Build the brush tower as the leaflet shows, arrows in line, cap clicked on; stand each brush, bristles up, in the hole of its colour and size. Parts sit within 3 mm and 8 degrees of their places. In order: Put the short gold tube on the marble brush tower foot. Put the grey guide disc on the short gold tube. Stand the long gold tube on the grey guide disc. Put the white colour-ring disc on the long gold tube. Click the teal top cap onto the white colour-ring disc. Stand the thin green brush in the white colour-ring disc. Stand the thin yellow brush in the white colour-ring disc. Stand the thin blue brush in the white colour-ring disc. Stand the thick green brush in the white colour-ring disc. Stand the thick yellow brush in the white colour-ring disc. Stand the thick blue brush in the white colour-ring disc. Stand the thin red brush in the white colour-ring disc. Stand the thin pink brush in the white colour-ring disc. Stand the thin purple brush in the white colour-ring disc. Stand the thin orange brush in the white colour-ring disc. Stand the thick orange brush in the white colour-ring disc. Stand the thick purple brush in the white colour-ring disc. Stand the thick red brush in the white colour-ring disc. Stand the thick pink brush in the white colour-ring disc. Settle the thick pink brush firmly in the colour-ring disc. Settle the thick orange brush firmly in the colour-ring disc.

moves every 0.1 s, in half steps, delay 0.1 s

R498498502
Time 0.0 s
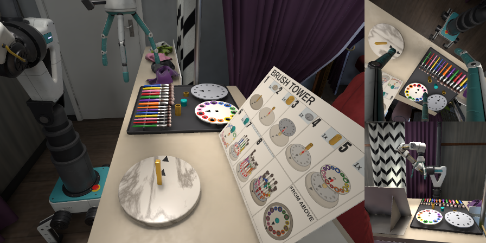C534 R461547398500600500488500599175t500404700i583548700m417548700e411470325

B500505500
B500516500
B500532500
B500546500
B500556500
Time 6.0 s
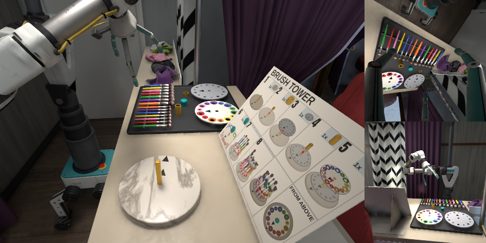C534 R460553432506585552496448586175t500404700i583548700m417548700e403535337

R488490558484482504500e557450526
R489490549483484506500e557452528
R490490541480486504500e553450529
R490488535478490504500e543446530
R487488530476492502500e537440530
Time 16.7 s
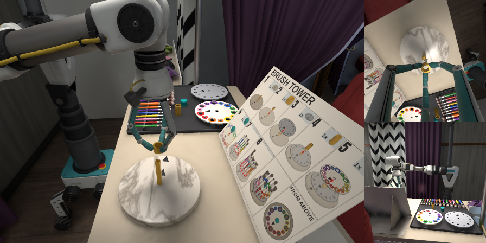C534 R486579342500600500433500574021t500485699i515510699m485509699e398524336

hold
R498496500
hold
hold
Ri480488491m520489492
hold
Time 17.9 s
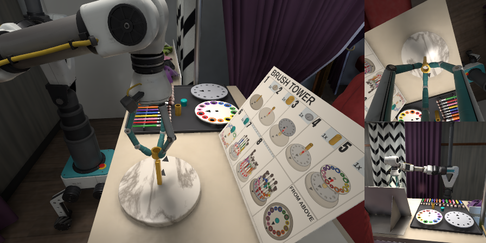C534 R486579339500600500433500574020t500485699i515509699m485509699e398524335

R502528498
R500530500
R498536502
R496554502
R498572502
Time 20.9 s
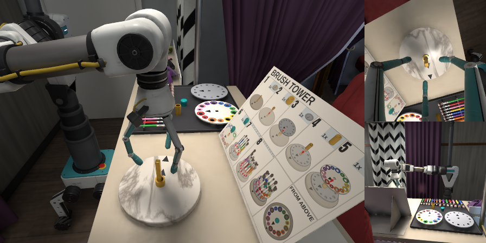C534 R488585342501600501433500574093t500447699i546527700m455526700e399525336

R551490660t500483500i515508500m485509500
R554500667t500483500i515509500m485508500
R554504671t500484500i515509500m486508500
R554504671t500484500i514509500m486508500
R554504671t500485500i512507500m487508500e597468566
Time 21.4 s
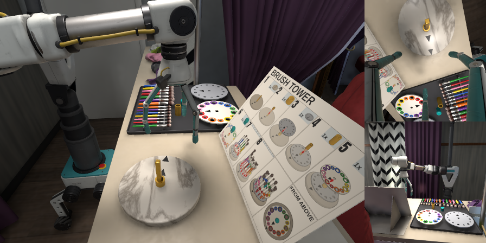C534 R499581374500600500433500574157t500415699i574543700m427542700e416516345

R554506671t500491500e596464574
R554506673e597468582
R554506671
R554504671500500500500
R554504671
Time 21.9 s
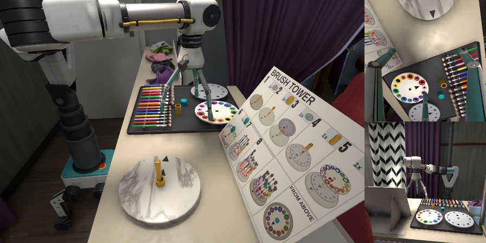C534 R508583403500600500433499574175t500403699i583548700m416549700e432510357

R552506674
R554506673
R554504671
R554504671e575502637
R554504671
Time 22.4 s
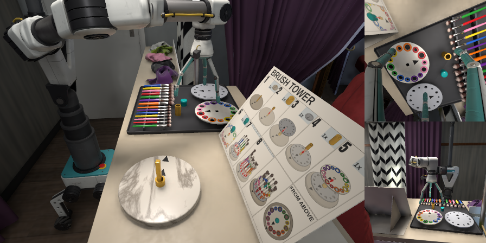C534 R519584435499600500433499574175t500403699i583548700m416549700e450508380

R554504673
R554506673
R552508668
R543522644
R532538613500500496500
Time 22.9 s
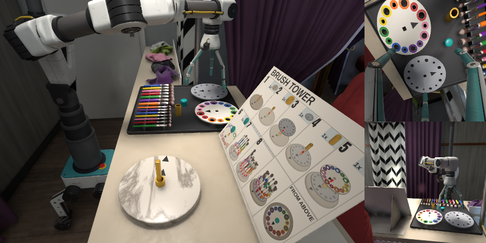C534 R531586468499600500433499574175t500403699i583548700m416549700e462510411

R520548572
R510548539
R504534516
hold
hold
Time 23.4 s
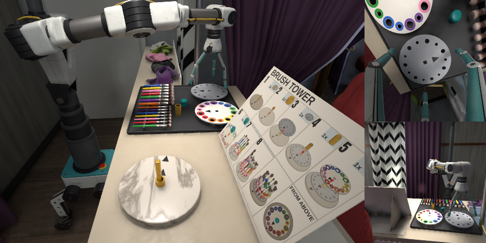C534 R535594483500600500433500574175t500403699i583548700m416549700e465517427

R496500502
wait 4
R496498500
hold
hold
hold
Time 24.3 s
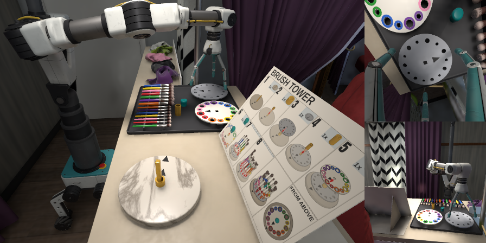C534 R535595483500600500433500574175t500403699i583548700m416549700e465517427

hold
Rt500496498i504502497m496502497
Rt500486493i512507492m488507492
Rt500478487i519511486m481511486
Rt500478487i519511486m481511486
Rt500487491i513507490
hold
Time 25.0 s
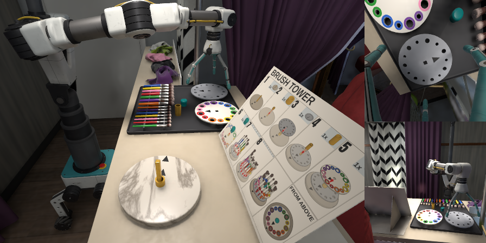C534 R535595483500600500433500574175t500381687i602559687m398559687e465517427

hold
hold
R496514500t500503501i497498501m502499500
R496530500t500510504i492496505m507496504
R496546500t500512507i489494508m510494507
R498552500t500504502i494497503m505497503
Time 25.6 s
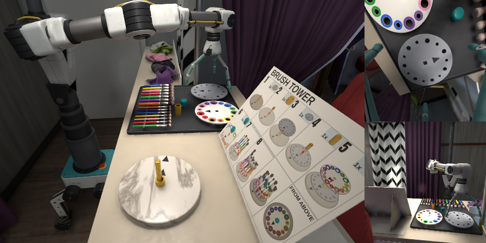C534 R535596483500600500433500574175t500381685i604560684m396560684e465518427

R496550500t500516506i479488509m521488509
R496544502t500501501i499500501m501499501
R496530502t500511505i487493506m513492506
Rt500521507i473484508m527485508
Rt500497499i504502499m496502499
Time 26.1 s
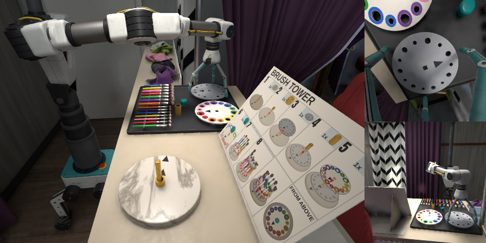C534 R535606483500600500433500574175t500394692i590552693m410552692e465523427

Rt500499503i503502502m497502502
Rt500493500i509505499m491506499
Rt500494497i507504496m493504496
Rm494503496
hold
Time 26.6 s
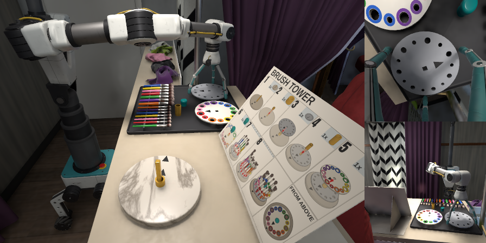C534 R535607483500600500433500574175t500393694i593553694m407554693e465523427

Rt500504503i497498503m503498503
Rt500511507i491495507m509495506
Rt500513508i489494508m512493508
Rt500513504i488493505m511494505
Rt500502500i497498501m501500500
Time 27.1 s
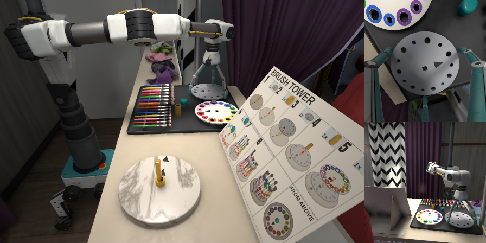C534 R535607483500600500433500574175t500399697i588551697m413550697e465523427

Rt500508502i488493504m511494503
Rt500517505i477486507m523487507
Rt500522506i471482508m529483508
R498494500
R496476498m527484507
R493456493500504500500i471483508
R487436471500518500500
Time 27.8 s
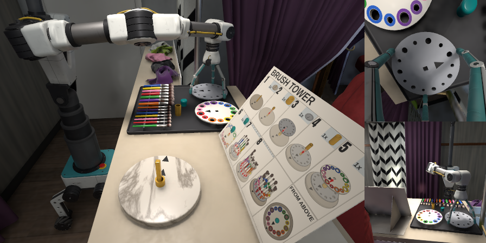C534 R535606483500600500433500574175t500403698i585549698m416549698e465523427

R476428442500530500500
R464438403500540502500
R452452370500544502500e472452366
R444466349500546502500
R441472339500546500500
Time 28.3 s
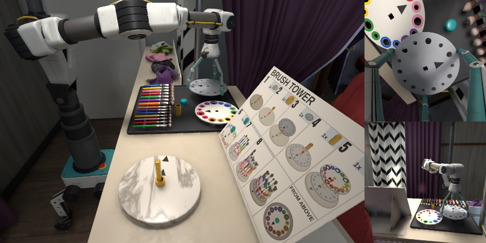C534 R531595471500600500447500585175t500403698i584549698m415548698e463515412

R439474337500546502500
R439474337500546502500
R439476339500546502500
R439476339500548502500
R437476340498548502500e415496380
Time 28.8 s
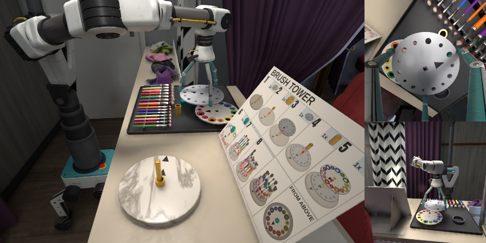C534 R521591439500600500476500597175t500403698i584549698m415548698e451509382

R439476337498546502500e412500389
R439474339498546500500e407502395
R439476339500546502500t500522506i473482507
R439476339500546502500
R439476337500546502500
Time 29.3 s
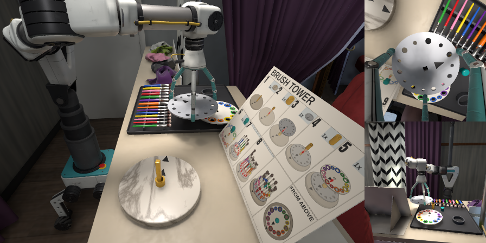C534 R509587408500600500507500600175t500403698i585549698m416548698e433508360

R439478339498548502500
R439480337498552500500
R441486339498558500500
R441492337498564500500e412540447
R441498341498568502500e421540456
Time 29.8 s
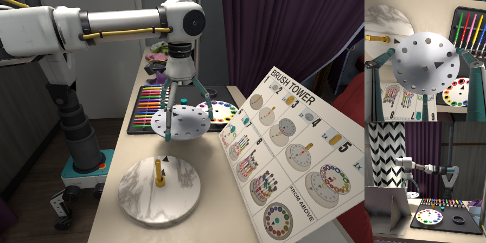C534 R499583376500600501539499592175t500403698i585549698m416549698e414515344

R442500347498570502500e428540463
R448502365498566500500e437538470
R454502384498556500500
R465502411498544500500
R475500438498530500500
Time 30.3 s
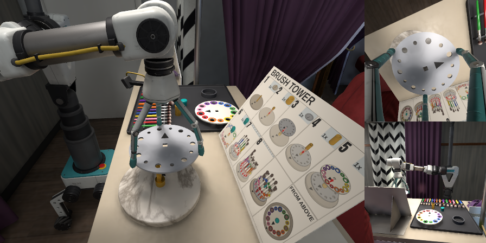C534 R489584347500600501575499567175t500403698i585549698m416549698e400522336

R484498465500518500500
R490496483
R493496495498504500500
hold
R498496502
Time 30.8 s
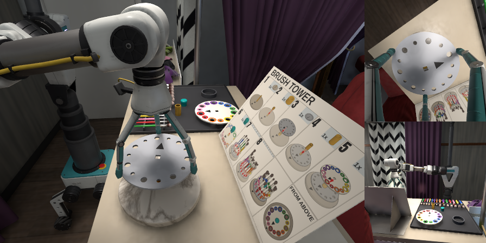C534 R486584339500600501583500556175t500403698i585549698m416549698e397525335

hold
R498496504500500500500
Ri472483508
R496500502
R496506502
R496514500
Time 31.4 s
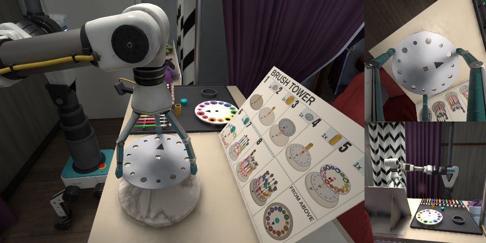C534 R486584339500600500583500555175t500403698i585549698m416549698e397525335

R496518502
R496518502
hold
hold
hold
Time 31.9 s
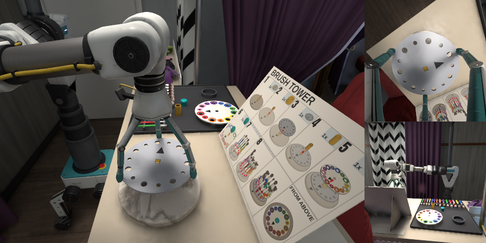C534 R486588338500600500583500555175t500403698i585549698m416549698e396526335

hold
R496518502
R496540502
R496562502
R498572502
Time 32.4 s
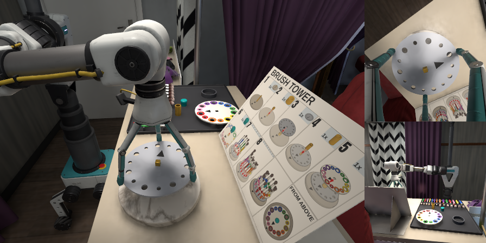C534 R485592338500600500583500556175t500403698i585549698m415549698e396526335

R498564502
R496550502
R496528502
hold
hold
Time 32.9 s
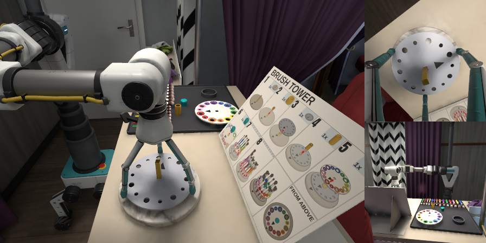C534 R485603338500600500583500555175t500403698i585549698m416549698e396529335

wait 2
R498498502t500516505i480487506m520489506
Rt500505502i493496503m507496503
R498496502t500499500i501500500m499500500
Rt500499500i501501499m499501500
Rt500499500i501501499m499501500
Rt500499500i501501498m498501500
Rt500494497i505503496m495502497
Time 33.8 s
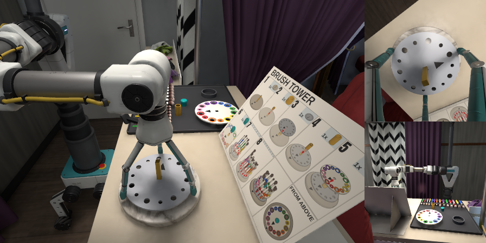C534 R486603338500600500583500555175t500400698i587551697m413550697e396529335

Rt500490494i510505492m492504494
Rt500492495i509505494m494504495
Rt500497498i504502498
R496496502i500499501m500500499
R496484502t500501500i497498502
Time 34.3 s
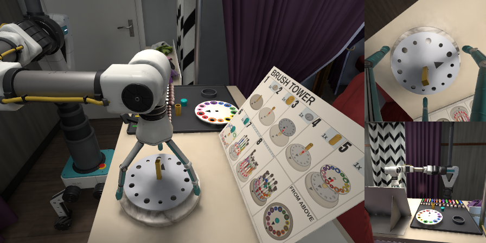C534 R486603338500600500583500555175t500391692i596556690m405555692e396529335

R496470502i498499502
R498462502
R498464502
R498474502
hold
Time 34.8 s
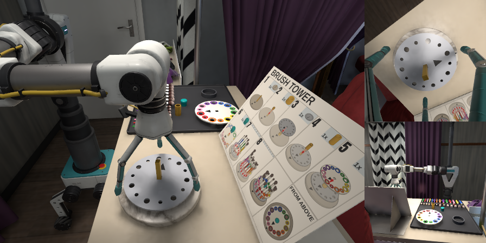C534 R485598338500600500583500555175t500392692i594555692m406554692e396528335

Rm500500501
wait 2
R496496502
R496492502t500502501i497498502m503498502
R496474502t500508505i492495505m508496505
R498450504t500511507i489494507m511494507
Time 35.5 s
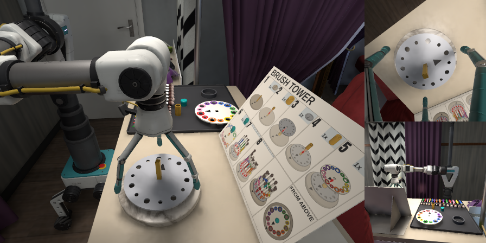C534 R485597338500600500583500556175t500392692i593554693m407554693e396528335

R499418508500498500500t500510506i490494505m510494505
R500400520500496500500t500511502i491495502m509494502
R504414558500490500500t500511500i491495500m510494500
R507444602500484502500t500512500i490494500m510494500
R512476637498478502500t500513500i489494500m510494500
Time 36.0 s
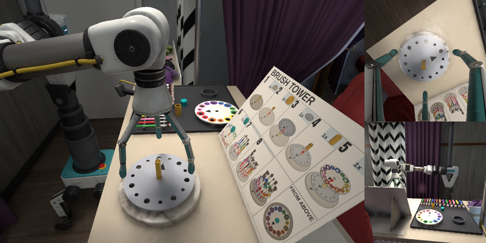C534 R486584341500600500582500557164t500411699i577544699m424544700e397525335

R514494657500474502500t500513500i489494500m511494500
R515502665500474500500t500512500i489494500m510494500
R514506669502472500500t500512500i489494500m510494500
R514506671502472500500t500513500i489493500m511494500e564466534
R516508671502472500500t500512500i489493500m511494500e573466541
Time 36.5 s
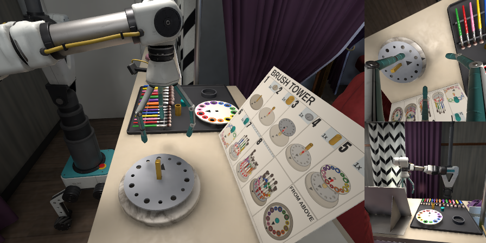C534 R489582369500600499572501569123t500432699i559534699m441534699e406521339

R514508669502472500500t500512500i489493500m511494500e575464546
R514508669502474500500t500512500i489494500m511494500e580464554
R514510669502474500500t500512500i489494500m511494500
R516508669502472500500t500512500i489494500m510494500
R516510669502472500500t500512500i490494500m510494500
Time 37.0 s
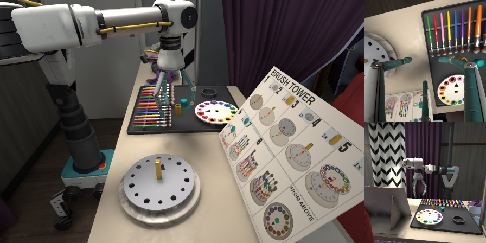C534 R492584401499600499558501581081t500453699i541524699m459524699e421513349

R515512665502472500500t500512500i490494500m510494500
R513524641502476498500t500511500i490494500m510494500e574488573
R507536610502480500500t500505499i494496499m506496499e556498556
R503542570t500516496i480488494m520488494
R500542538502492500500t500501500i499500500m501500500
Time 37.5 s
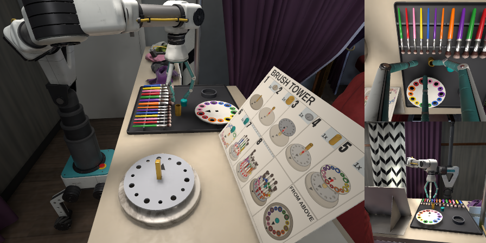C534 R496588430500600499544501590046t500471699i525514699m474515699e438508364

R500532516t500509498i489494497m512494497
Rt500493502i509505503m492505503
hold
R496500502
hold
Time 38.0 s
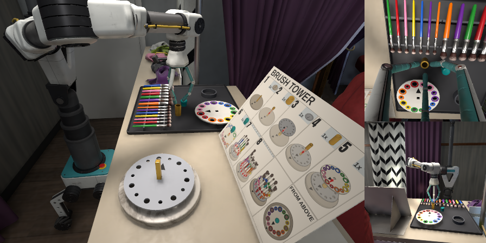C534 R496594435500600500540500591038t500474699i522512699m479513699e441510366

hold
R498516500
R498536500
R498550498
R498550500
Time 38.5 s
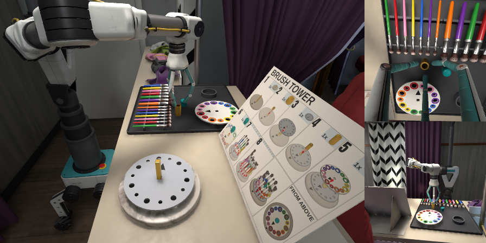C534 R496597435499600500540500591043t500472699i524514699m476514699e441511366

R498536500
hold
hold
hold
R496498502
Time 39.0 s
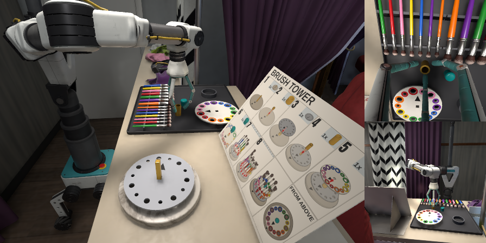C534 R496603435500600500540500591043t500472699i524514699m476514699e442514366

hold
Rt500502500i498499500m502499500
Rt500504500i496498500m504497500
Rt500504500
Rt500504500i496498500m504498500
Rt500504500i496498500m504498500
Rt500504500i496498500m504498500
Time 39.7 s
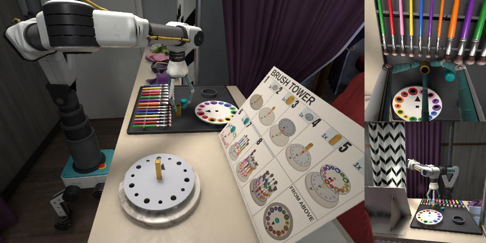C534 R496603435500600500540500591033t500477699i520511699m480511699e442514366

Rt500504500i496498500m504498500
Rt500504500i496498500m504498500
Rt500499500i496498500m499500500
Rt500502499i497498499m504497498
Rt500509497i491495496m512493495
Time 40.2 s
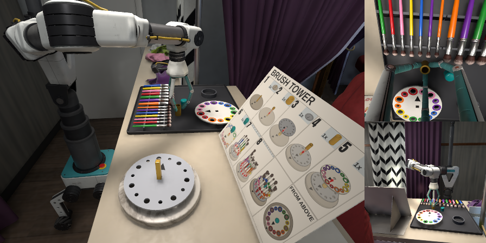C534 R496603435500600500540500591024t500481700i515509700m483510700e442514366

Rt500512497i488493496m515492495
R498494502i488493496
R498474500
R498450496500498498500t500509497i488492495
R496420480500494498500
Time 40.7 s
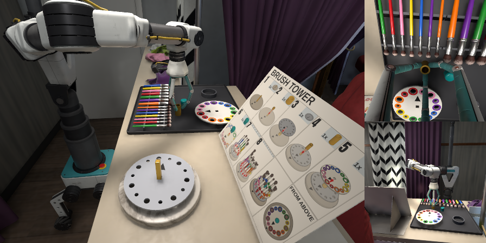C534 R496602435499600500540500591022t500483699i514509699m485509699e441514366

R491400457500490500500e463472470
R487404419500484500500e444482450
R484418381500480500500e427492433
R481438355500476500500
R479448341500474500500
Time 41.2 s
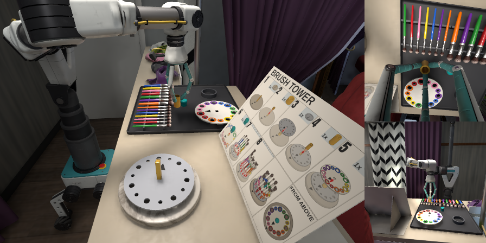C534 R495587425500600500534500594021t500483699i514508699m485509699e434510359

R479456337498472500500
R479458337498472500500t500510497i487492495m514491495
R477458338498472500500
R477460338498472502500t500512496i485491494m516490494
R477468336498474502500t500510497i487492495m514492495
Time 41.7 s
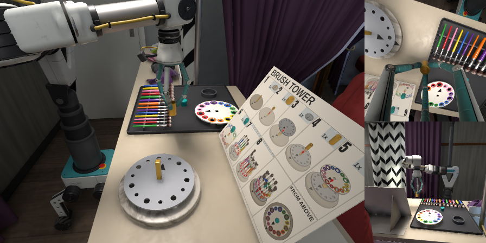C534 R492578393501600501516499599021t500483699i514508699m485509699e416515345

R479474335498474500500t500512496i485491494m516491494e436524466
R479484333498476500500t500513496i483490493m518489493
R479490333498476500500t500511496i485491494m516490494
R478496345498478500500t500510497i487492495m514491495
R479498361498480500500t500511496i486491494m516491494
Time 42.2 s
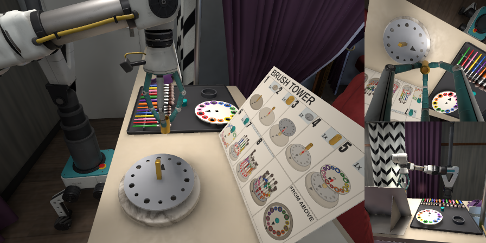C534 R488574361500600501499499600021t500483699i514509699m485509699e404520338

R483496391498484500500t500513496i484489493m518490493
R486496421498488500500i483489493m519489493
R491496453t500509498i488492496m513492496
hold
R497496492
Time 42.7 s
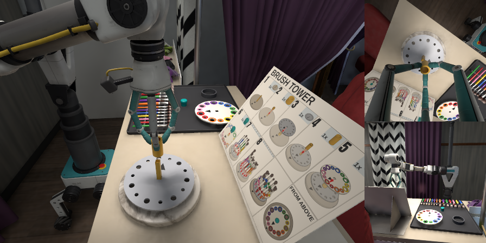C534 R486574340500600501489499599021t500483699i514508699m485509699e399523336

Ri488493495
hold
hold
hold
hold
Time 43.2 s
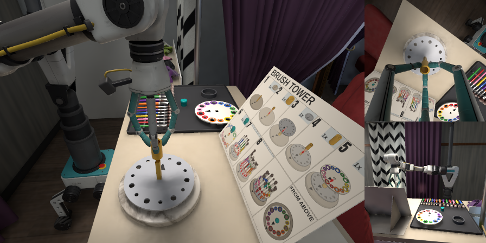C534 R486574339500600500488500599021t500482699i514508699m485509699e399523336

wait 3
R496508504500500498500
R496518504502500496500
R496526502
R496528502
R496536502
R496548502
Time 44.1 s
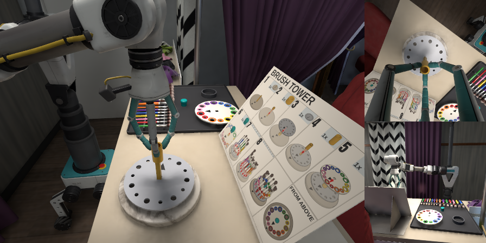C534 R486577339501600501488499599021t500482699i514508699m485509699e397525335

R496564502
R498572502
R498566502
R498552502
R496530502
